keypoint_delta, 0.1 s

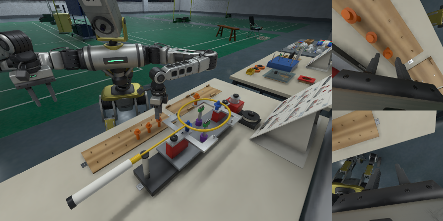R -457 312 493, 0 100 0, -76 0 -65, 42. L -33 466 616, 0 100 0, 21 0 98, 43. Base. Camera 559, 1 58 81, 100 -1 0

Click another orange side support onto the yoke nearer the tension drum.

R500500500 L502519501498501498498499498 B500500500
